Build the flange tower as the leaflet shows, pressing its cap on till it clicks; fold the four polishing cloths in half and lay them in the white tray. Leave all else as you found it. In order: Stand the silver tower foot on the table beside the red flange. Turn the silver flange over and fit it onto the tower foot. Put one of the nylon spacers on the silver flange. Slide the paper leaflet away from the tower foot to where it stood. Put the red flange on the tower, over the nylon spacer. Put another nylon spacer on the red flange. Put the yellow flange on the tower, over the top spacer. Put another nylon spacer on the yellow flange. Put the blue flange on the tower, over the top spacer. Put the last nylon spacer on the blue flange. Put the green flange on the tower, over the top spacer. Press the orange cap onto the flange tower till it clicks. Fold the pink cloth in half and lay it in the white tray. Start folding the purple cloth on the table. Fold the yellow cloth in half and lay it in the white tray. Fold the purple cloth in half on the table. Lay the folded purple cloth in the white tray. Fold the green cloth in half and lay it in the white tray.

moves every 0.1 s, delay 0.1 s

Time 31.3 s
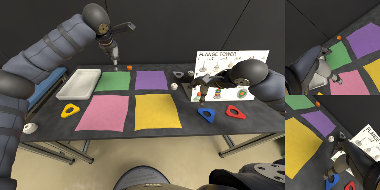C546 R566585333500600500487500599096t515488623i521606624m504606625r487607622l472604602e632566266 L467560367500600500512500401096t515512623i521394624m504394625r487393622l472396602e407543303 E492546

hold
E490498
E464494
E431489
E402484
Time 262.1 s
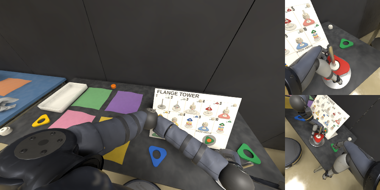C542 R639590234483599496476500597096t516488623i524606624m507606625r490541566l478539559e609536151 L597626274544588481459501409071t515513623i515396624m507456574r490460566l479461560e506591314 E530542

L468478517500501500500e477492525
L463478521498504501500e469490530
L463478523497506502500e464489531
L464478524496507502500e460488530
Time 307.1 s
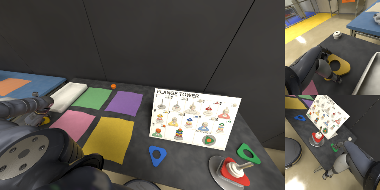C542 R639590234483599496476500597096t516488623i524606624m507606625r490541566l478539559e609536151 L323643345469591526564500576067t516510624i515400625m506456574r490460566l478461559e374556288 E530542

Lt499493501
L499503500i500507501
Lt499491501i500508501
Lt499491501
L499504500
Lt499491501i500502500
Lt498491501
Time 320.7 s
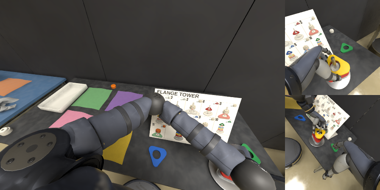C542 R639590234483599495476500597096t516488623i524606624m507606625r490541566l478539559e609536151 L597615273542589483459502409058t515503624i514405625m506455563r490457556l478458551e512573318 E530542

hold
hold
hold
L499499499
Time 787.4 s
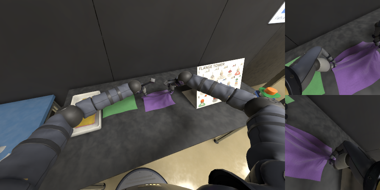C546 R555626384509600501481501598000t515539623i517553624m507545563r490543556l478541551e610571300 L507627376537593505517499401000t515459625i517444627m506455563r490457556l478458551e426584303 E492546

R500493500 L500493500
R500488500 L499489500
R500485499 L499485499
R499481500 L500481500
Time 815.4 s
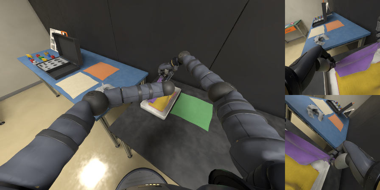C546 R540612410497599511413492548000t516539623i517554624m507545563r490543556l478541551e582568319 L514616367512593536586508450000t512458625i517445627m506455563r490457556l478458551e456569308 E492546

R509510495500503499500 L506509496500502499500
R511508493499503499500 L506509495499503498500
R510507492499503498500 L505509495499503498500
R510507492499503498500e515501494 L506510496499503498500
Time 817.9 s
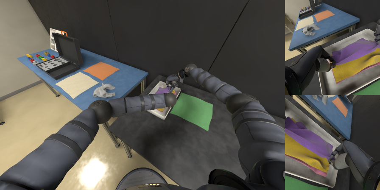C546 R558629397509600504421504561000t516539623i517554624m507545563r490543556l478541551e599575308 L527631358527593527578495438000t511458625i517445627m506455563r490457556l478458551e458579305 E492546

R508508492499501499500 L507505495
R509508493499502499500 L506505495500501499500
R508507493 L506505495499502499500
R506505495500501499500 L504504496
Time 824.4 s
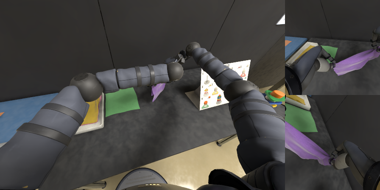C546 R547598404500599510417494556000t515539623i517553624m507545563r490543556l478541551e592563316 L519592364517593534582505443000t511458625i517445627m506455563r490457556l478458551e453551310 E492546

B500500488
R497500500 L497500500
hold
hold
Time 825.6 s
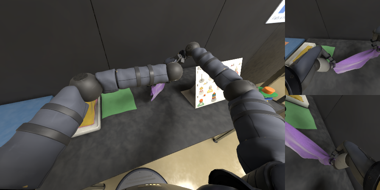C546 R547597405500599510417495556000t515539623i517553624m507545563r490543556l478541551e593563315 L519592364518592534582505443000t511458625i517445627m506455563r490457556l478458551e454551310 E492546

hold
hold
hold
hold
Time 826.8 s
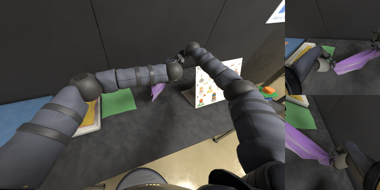C546 R547597405500599510417495556000t515539623i517553624m507545563r490543556l478541551e593563315 L519592364518592534582505443000t511458625i517445627m506455563r490457556l478458551e454551310 E492546

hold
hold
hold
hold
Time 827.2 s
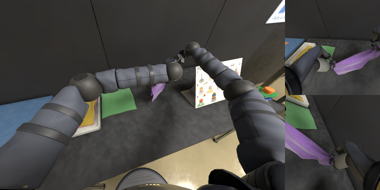C546 R547597405500599510417495556000t515539623i517553624m507545563r490543556l478541551e593563315 L519592364518592534582505443000t511458625i517445627m506455563r490457556l478458551e454551310 E492546

R499500502500502500500 L497500504500502500500
R498501504500504500500 L493501509500504500500
R496502506500506500500 L488502513500506500500
R495502508500507500500 L486502516500507500500
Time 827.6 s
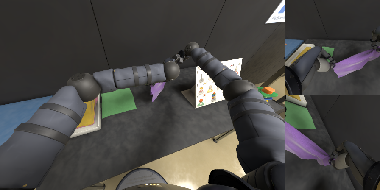C546 R546598406501599510420495559000t515539623i517554624m507545563r490543556l478541551e593563315 L517592367519593533580505440000t511458625i517445627m506455563r490457556l478458551e452551311 E492546

R495502508500507500500 L486501518500507500500
R496502508501507500500 L486501518500508500500
R497503508501508500500 L486502518500508500500
R496503508500508500500 L486502518500507500500
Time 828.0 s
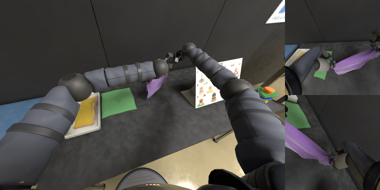C546 R545599409502599510426494568000t515539623i517554624m507545563r490543556l478541551e590563316 L511593375522593530572505431000t511458625i517445627m506455563r490457556l478458551e445552311 E492546

R495502508500508499500 L486502518500507500500e485499500
R496502509500508499500 L486501518500508500500e485499500
R497503508501508500500 L486501518501508499500e485500499
R496503507501508500500 L487503518501508499500
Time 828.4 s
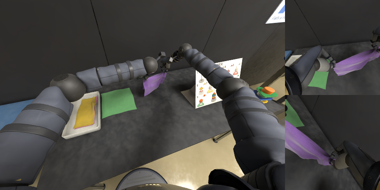C546 R543600413503599510435495576000t515539623i517554624m507545563r490543556l478541551e587562318 L505594383525593527564505423000t511458625i517445627m506455563r490457556l478458551e439552311 E492546

R497504504500509500500 L488504518500510500500
R498506502500511500500 L490505517500511501500
R499507501501511500500 L490505518501511500500
R499506501501511500500 L490506518501511500500
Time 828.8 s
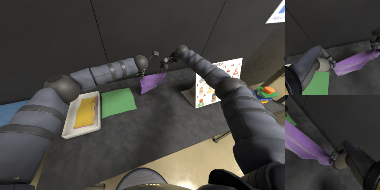C546 R542603415505599509447494585000t515539623i517554624m507545563r490543556l478541551e586563318 L501596390529593523551506414000t511458625i517445627m506455563r490457556l478458551e434553311 E492546

R499507500501511500500 L489506518501511500500
R498507500500511500500 L490506518501511500500
R499507501500511500500 L490506518501511500500
R499508501501511500500 L490507516501510500500
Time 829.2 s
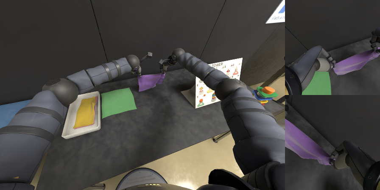C546 R542605415506599509462493592000t515539623i517554624m507545563r490543556l478541551e586564318 L497599398532593519536507407000t511458625i517445627m506455563r490457556l478458551e431556310 E492546

R499512500500507500500 L493512510500507500500
R500515499 L498516503e501506500
R501516497 L501518496500499499500e498507499
R502515494500498500500 L502517491e495507499
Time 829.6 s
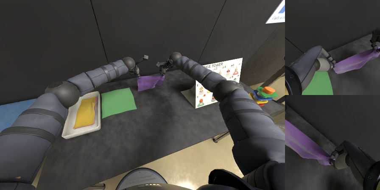C546 R542611415507599509470493595000t515539623i517553624m507545563r490543556l478541551e585566318 L495604402534593516528506404000t511458625i517446627m506455563r490457556l478458551e431559310 E492546

R503514490500497500500e511504495 L503517486500497500500
R504513489499497500500 L504515485500497500500
R503512489499497500500 L505515484499497500500
R503513489499498499500 L504515484498497500500
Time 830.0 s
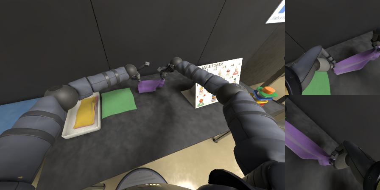C546 R543617411506599508466494594000t515539623i517553624m507545563r490543556l478541551e589568316 L496612396534593518532506405000t511458625i517446627m506455563r490457556l478458551e428562309 E492546

R503512488498498499500 L504515484498498499500
R503511488497497499500 L504515484498498499500
R503511488497497499500 L505515484497498499500
R503511488498498499500 L505514484497498499500
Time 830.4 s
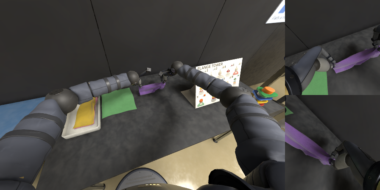C546 R544622406508600506463497593000t515539623i517553624m507545563r490543556l478541551e593570314 L498618389534593516536503407000t511458625i517446627m506455563r490457556l478458551e427566308 E492546

R504511488498498499500 L505514484497497499500
R504511488497497499500 L504514483497497499500e499505499
R503511486 L505513483e498504499
R504510485498499500500 L504513483498499499500
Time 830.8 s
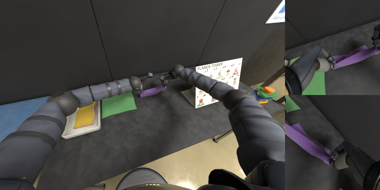C546 R545627401509600503459501591000t515539623i517553624m507545563r490543556l478541551e596572312 L500625382535593514539499408000t511458625i517446627m506455563r490457556l478458551e426569308 E492546

R504510485498499499500 L504513482498499499500
R504510485498499499500 L505513482498499499500
R504510484498499499500 L505513483498499499500
R504509484498499499500 L505512483498499499500
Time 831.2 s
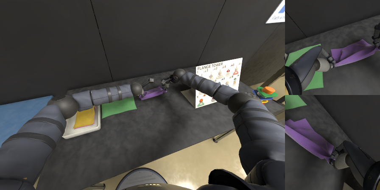C546 R547632394510600500458504591000t515539623i517553624m507545563r490543556l478541551e600573308 L502630374536593512541496409000t511458625i517446626m506455563r490457556l478458551e425572306 E492546

R504509484498499499500 L505511482498499500500
R504509483498499499500 L505511481498499500500e499504498
R505507481498499500500 L506509480e499504498
R506506480 L506507480499500499500e498505498
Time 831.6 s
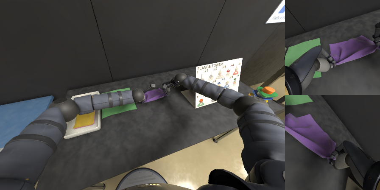C546 R549636386511599498457507590000t515539623i517553624m507545563r490543556l478541551e604574305 L504635366536593510542493409000t511458625i517446626m506455563r490457556l478458551e424576305 E492546

R506505480499500500500 L506506479e498505498
R505505481499500499500 L505505480499500500500
R504504485 L504504485
R503503490 L502503490499500500500
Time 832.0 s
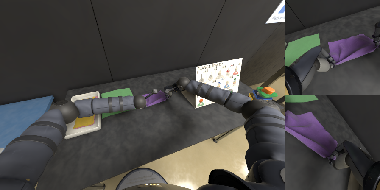C546 R551638378512599496457508590000t515539623i517553624m507545563r490543556l478541551e609574300 L506638358537592509542492410000t511458625i517446626m506455563r490457556l478458551e423578305 E492546

R501501495 L501501495
hold
hold
hold
R501499499503500502500 L500500500
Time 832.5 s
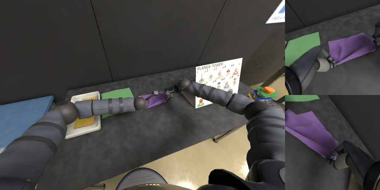C546 R552639376512599496457509590000t515539623i517553624m507545563r490543556l478541551e611574298 L507638356537592508542491410000t511458625i517446626m506455563r490457556l478458551e423579304 E492546

R501499497507500504500 L500500499
R502499496509500504500
R502499496509500504500
R501499497509500505500 L500500499
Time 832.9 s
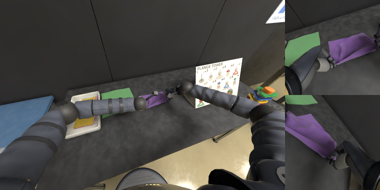C546 R552638376507600506456497590000t515539623i517553624m507545563r490543556l478541551e614575295 L507638356537592508542491410000t511458625i517446626m506455563r490457556l478458551e423579304 E492546

R501500498509500504500 L500500499t506476490i504526488
R501500498505500502500t501509496i501491496m500500502r500500502l500499501 Lt505485494i502517493m500501503r500501502l500501501
Rt500497500i499504500m499499507r500499504l501498503 L500500499t504502499i500500498m500501506r500501503l501502506
Rt500488501i499513501r500499506l501498507 L500500499499500499500t504515500i499489499m500503509r500503508l501502505
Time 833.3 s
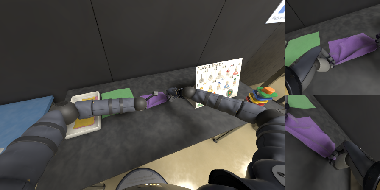C546 R552638375502599516457487589000t515539623i517554624m507545564r490542557l478541552e617576290 L507638355537592508542491410000t511458624i516445626m506456564r490457557l478459551e423579304 E492546

R500500499t500486502i498515502m499499509r500499504 L500500499t505517500i499487499m500500504r500501505l501501507
Re502495500 Lt503516500i499486500m500500502
Rt500496501i499504501m500499503r500500502l500500502 L500500499499500500500t500506500i499494500m500500502r500500502l500501502
R500499500m500500501 Lm500501503r500500502l500500501
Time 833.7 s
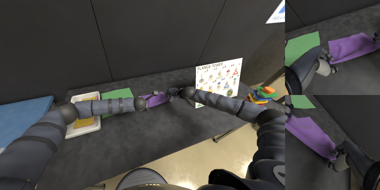C546 R552638375502599516457487589014t515526625i515568626m506543573r490541562l479539558e618575290 L507638355538592507542490410015t516474624i516432625m506457570r490459563l479461559e423579304 E492546

R500500499r500500502 L500500500499500499500m500500502r500500502
Rr500500502 Lt500499500i500501500m500499502r500500502
R500499499 L500499499499500500500
R500494498r500499501 L501495498r500501501
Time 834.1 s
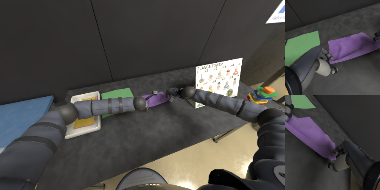C546 R552638374502599516457487589014t515526625i515568626m506543574r490541565l478539559e618575290 L507638355539592506542488410015t515474624i515432625m506457573r490459565l479461559e423579304 E492546

R501490497r500499501 L501490497
R501488497 L500488497
R500488498 L500488498
R500488500499500500500 L500489499
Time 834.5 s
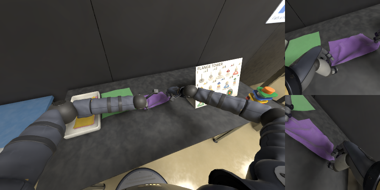C546 R553634373502599516457487589014t515526625i515568626m506543574r490540566l478539559e619573289 L507634354538592506542488410015t515474624i515432625m506457574r490460566l479461559e422578304 E492546

R500490502497500499500 L500490500e499492502
R499490503495500498500 L500490502e500490503
R498490502495500497500 L500489502e499493502
R499490502496500497500 L499489502e498495501
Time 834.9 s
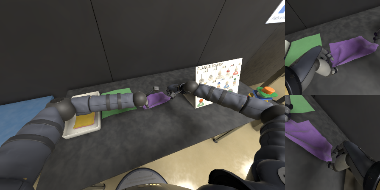C546 R553629374504599511457492590014t515526625i515568626m506543574r490540566l478539559e619571291 L507630354538592506542488410015t515474624i515432625m506457574r490460566l479461559e422575305 E492546

R499491502496500498500 L499490502
R499494501 L500494501
hold
hold
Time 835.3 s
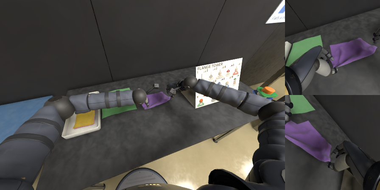C546 R552626374507600507456497590014t515526625i515568626m506543574r490540566l478539559e617570293 L507627355538592506542488410015t515474624i515432625m506457574r490460566l479461559e422573306 E492546

hold
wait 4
R498501505498500499500t500493500i500506500 L498502501499503501500t500509500i500491500
R496503511495501499500t500491500i500509500 L495504503498507502500
R492504516494501499500 L491505506498511503500
